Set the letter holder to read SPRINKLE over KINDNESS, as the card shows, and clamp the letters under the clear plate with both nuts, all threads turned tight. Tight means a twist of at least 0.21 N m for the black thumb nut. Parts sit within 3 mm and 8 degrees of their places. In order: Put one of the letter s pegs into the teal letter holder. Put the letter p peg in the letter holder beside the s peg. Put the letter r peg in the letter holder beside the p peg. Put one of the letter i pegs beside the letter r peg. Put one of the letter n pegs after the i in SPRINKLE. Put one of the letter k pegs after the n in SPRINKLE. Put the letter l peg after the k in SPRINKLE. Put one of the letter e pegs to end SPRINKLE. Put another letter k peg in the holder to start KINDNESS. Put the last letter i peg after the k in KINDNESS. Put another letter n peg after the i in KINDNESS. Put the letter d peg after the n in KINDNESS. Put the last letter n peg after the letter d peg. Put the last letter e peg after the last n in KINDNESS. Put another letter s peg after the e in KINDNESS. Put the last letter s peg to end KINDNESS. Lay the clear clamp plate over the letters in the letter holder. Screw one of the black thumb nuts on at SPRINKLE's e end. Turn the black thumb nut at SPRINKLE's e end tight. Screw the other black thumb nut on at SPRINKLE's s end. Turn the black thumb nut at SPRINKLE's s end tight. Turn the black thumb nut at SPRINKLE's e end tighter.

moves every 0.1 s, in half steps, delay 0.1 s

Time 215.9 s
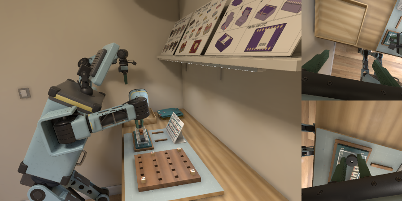C514 R473621555500600500591499541027e480565479 L448554618500600501516501401110e373514628

R500500498498610502500e497488504
R500500498498610502500
R500500498498610502500
R500500498500610500500
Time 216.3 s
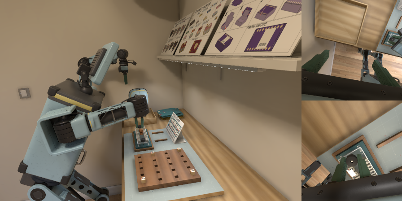C514 R473621555500600500592500460027e479563479 L448554618500600501516501401110e373515628

R500502498500610500500e498486500
R498502498500608502500
R498502498500608502500
R498502498500608502500e498486502 Le500502500
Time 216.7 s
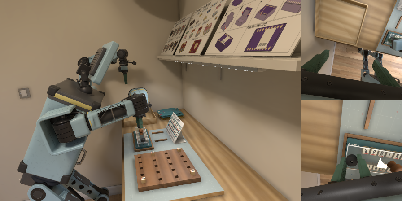C514 R473621555500600500532500405027e479561479 L448554618500600501516501401110e373514629

R498502498500610502500
R498502498498610500500
R500502498498610500500e496486501
R500502498500608502500
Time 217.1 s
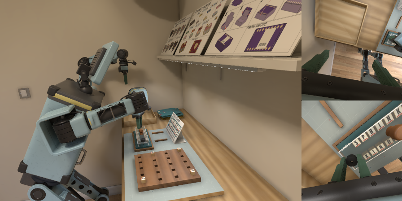C514 R473621555500600500461500408027e478558479 L448554618500600501516501401110e373514629

R500502498498608500500e494480501
R500502498498584500500
R500502498498540500500
hold
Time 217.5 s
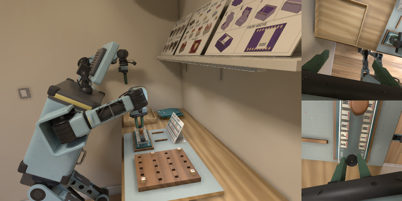C514 R473621555500600500407500462027e477554479 L448554618500600501516501401110e373514629

R500502498500502500500
hold
hold
R500502498498498500510
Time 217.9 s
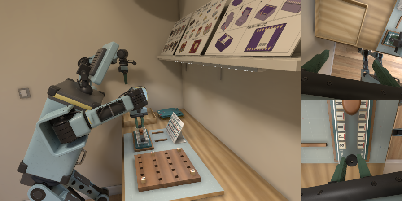C514 R473621555500600501406500465027e477554479 L448554618500600501516501401110e373514629

R500502498498498500507
hold
hold
R500498502500474500500
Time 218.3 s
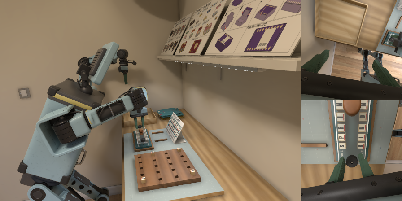C514 R473621555500600500407500464034e477554480 L448554618500600501516501401110e373514628

R500498502502432500500
R500500500502402502500e505512495
R500502498500392500500
R500500500500392500500
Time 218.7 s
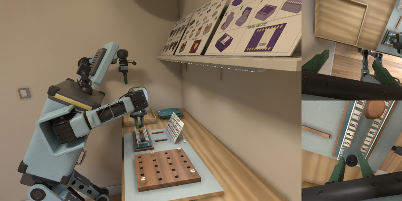C514 R473621555500600500439500421034e478557479 L448554618500600501516501401110e373514628

R500500502500392500500e502512502
R500500500500392500500
R498500500500392500500
R500500500500392500500e504510499
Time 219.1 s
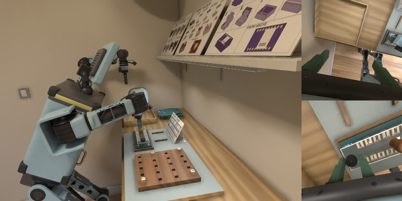C514 R473621555500600500507500400034e479560479 L448554618500600501516501401110e373515628

R502500500500392500500
R500500500500392500500
R500500500500392500500e502512500
R500500500500392500500
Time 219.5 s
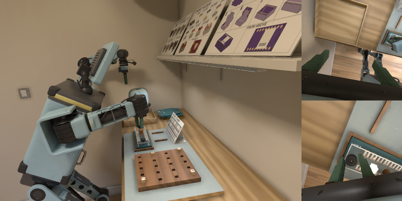C514 R473621555500600500584500446034e479563479 L448554618500600501516501401110e373515628

R500500502502392500500e502508500
R500500500502392500500 Le500498500
R500500498500392500500
R500498500500392500500
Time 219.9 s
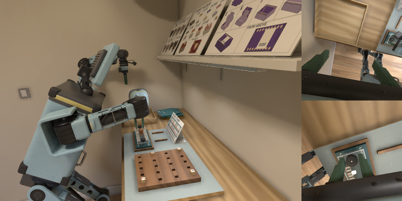C514 R473621555500600500599500515034e480564479 L448554618500600501516501401110e374515628

R500504500500392500500
R500498502500392498500e500504500
R500500500500390498500
R500500500500390500500
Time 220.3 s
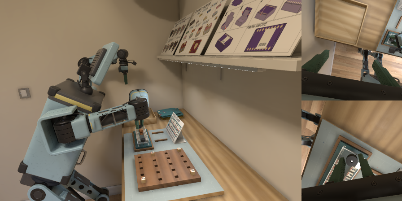C514 R473621555500600500547500588034e480567479 L448554618500600501516501401110e373515628

R500500500500392500500e500504500
R500500500502392500500
R500500500500392500500
R500502500500416500500
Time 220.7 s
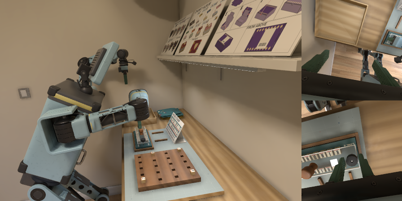C514 R473621555500600500467500594034e480569479 L448554618500600501516501401110e373514629

R500500500500460500500
hold
hold
R500500500500502500488
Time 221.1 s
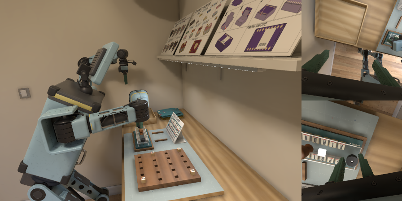C514 R473621555500600500442500581034e480569479 L448554618500600501516501401110e373514629

hold
R500500500500500500500
hold
R500500500500524500495e500494500
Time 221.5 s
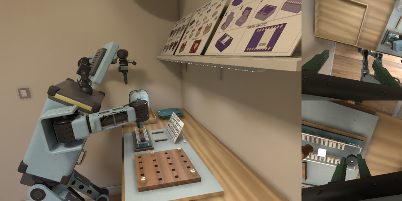C514 R473621555500600500442500581027e480569479 L448554618500600501516501401110e373514629

R500500500500568500500
R500500500500598500500e500492500
R500500500500606500500
R500500500500606500500e500494498
